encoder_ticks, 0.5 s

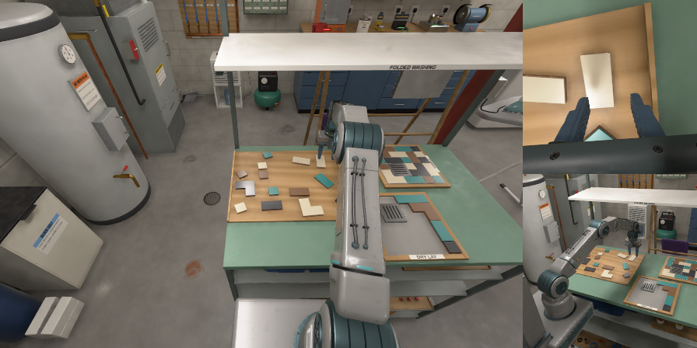R joints 10 63 -1 51 1 65 -7, 744 -120 61, 1 0 -100, -6 -100 0, 48. Torso joints 545. Base. Camera 4 152 717, 69 1 -72, 2 -100 0
2157,2767,2037,2626,2058,2792,1971,48,545,0,0,2048

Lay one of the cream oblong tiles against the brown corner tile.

2141,2815,2036,2537,2058,2837,1991,48,545,0,0,2048
